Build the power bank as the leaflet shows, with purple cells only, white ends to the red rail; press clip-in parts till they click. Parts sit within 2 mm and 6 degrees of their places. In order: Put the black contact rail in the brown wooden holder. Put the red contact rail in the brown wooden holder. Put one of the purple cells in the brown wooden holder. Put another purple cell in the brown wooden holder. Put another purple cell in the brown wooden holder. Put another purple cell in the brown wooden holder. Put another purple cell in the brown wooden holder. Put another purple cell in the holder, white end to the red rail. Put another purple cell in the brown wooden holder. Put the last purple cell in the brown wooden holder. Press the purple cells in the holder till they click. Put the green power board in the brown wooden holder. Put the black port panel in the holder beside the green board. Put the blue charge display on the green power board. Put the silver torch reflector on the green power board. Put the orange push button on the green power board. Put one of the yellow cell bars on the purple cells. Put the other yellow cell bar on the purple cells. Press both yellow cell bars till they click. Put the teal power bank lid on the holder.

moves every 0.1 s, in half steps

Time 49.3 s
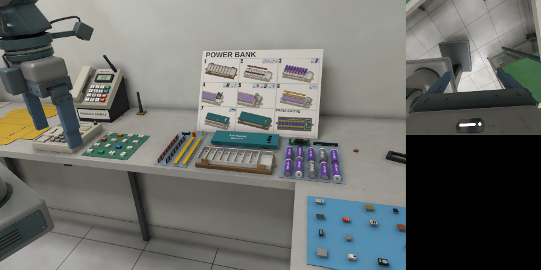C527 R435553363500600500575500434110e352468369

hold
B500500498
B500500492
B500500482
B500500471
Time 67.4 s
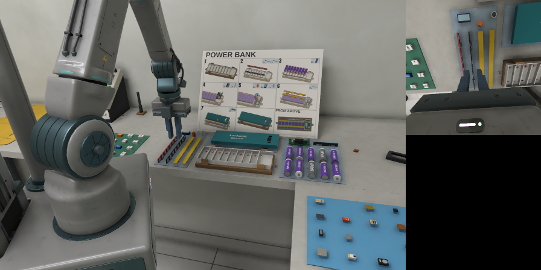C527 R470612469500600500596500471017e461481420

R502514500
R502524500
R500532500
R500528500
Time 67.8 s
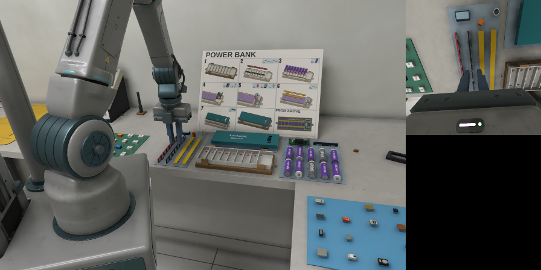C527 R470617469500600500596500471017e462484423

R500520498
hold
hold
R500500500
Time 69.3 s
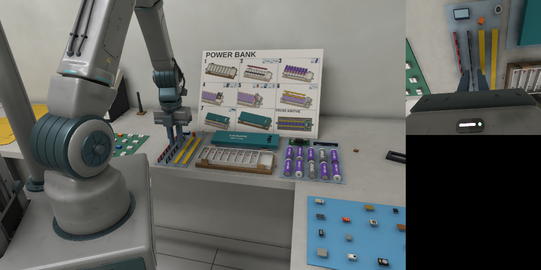C527 R470619469500600500596500471017e463485425

R500478500
R500468500
R500464500
R500472498
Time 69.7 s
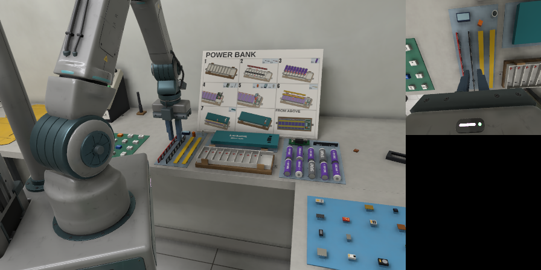C527 R470613469500600500596500471017e461482421

R500486500
hold
hold
R500506500
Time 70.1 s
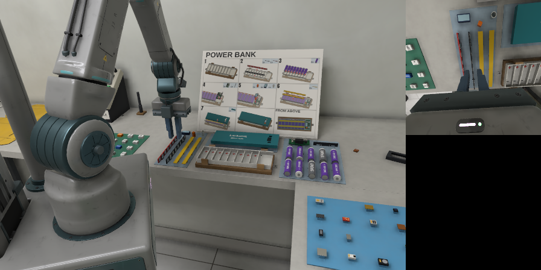C527 R470612469500600500596500471017e461481420

R500514500
R500526500
R500532500
R500528500
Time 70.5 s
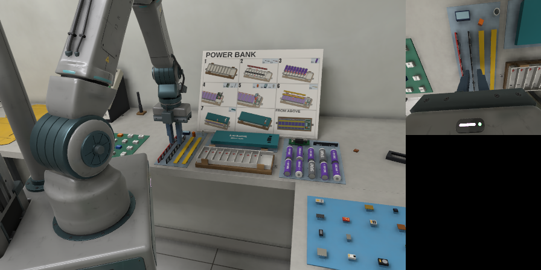C527 R470617469500600500596500471017e462484423

R502518500
R502508500
hold
hold
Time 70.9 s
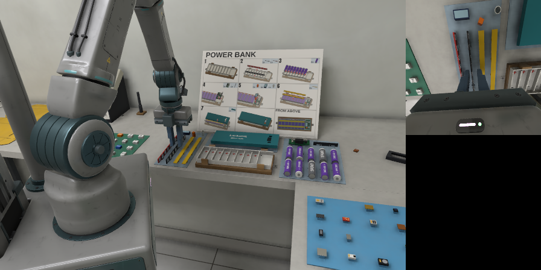C527 R470619470500600500596500471017e463485425

R500500498500500500483
hold
hold
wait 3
R500500500500500500517
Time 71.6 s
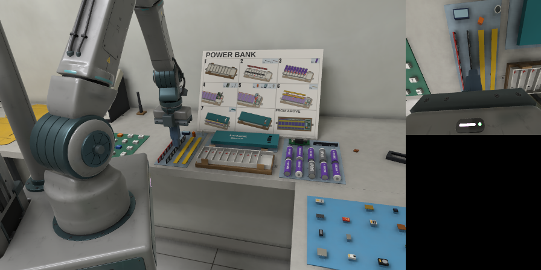C527 R470619469500600500596500471000e463485425

hold
hold
hold
R498492500
R498478500
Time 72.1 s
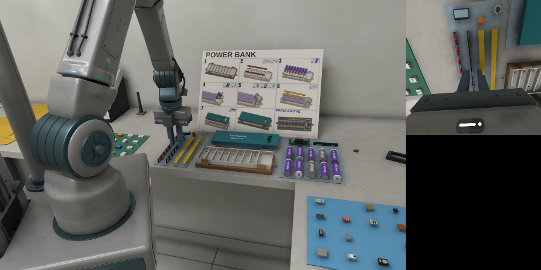C527 R470619469500600500596500471017e463485425

R500468500
R500464500
R500472500
hold
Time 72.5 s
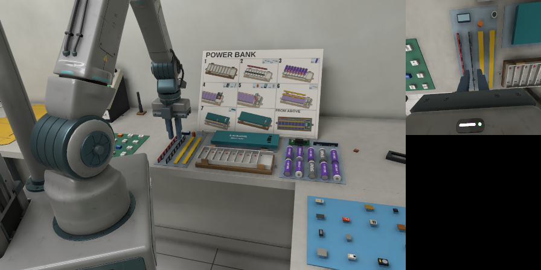C527 R470612469500600500596500471017e461481420

hold
hold
R499510504
R497520509
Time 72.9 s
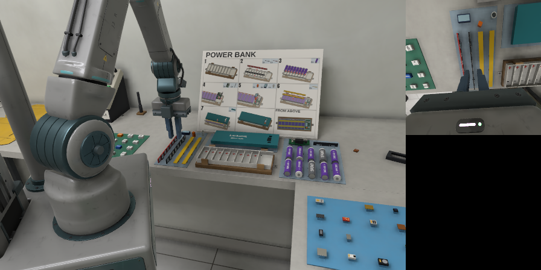C527 R470612470500600500596500471017e461482420

R497534509
R501538504
R500536500
R500526500500500498500
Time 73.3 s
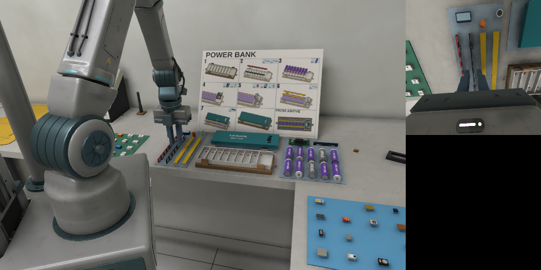C527 R469620471500600500596500471017e463486426

R500514500
hold
hold
R500500500500500500483
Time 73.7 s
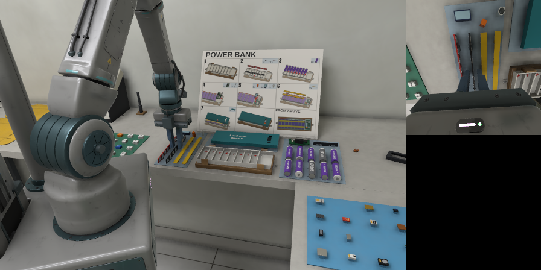C527 R469621471501600499596499471017e462487428

hold
hold
hold
hold
hold
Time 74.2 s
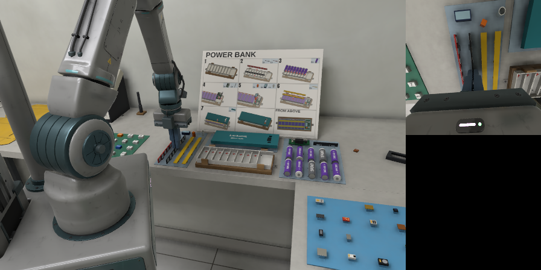C527 R469621471501600499596499471002e462487428

R500484498
R500468498500502500500
R503452495500506500500
R511448492500512500500
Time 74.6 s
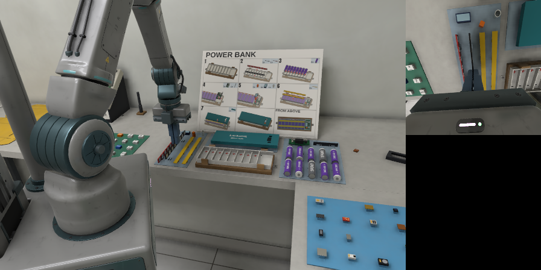C527 R469616471501600500595499469002e461484424

R532462476500536500500
R555484456500560500500
R575496440500584498500
R588498432502598498500
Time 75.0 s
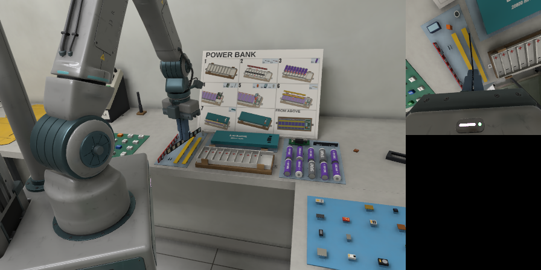C527 R480611463501600499576499435002e461480417

R591500427501604496500
R593500427501604496500
R589500428500602498500
R584500433502594498500
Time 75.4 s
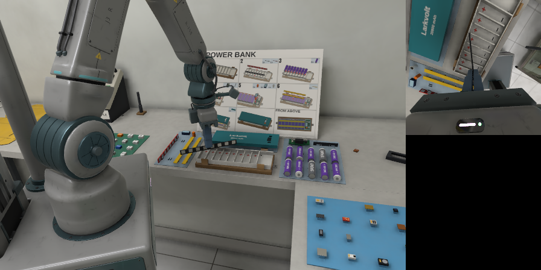C527 R498611448503600499511499401002e464479413

R566508446502574498500
R544512464502550498500
R524514484500526498500
R509510494
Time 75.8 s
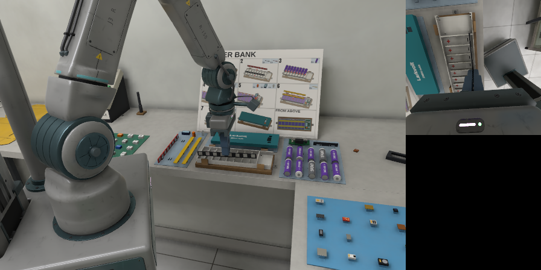C527 R509613440504600499471500404002e468480413

R500506500
hold
hold
hold
R498504500
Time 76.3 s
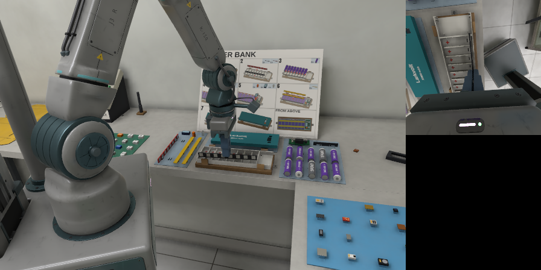C527 R509614440504600499471500404002e469480413

R498506498
R498508498
hold
R498504500
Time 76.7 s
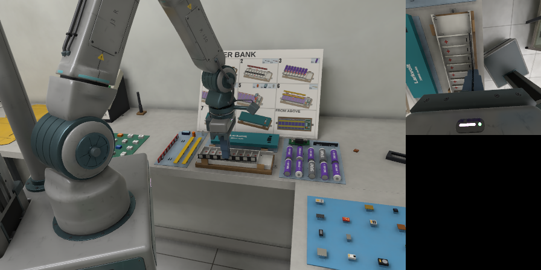C527 R508615439504600499471500404002e469481414

hold
R498504500501500504500
R498504498501500506500
R500508498
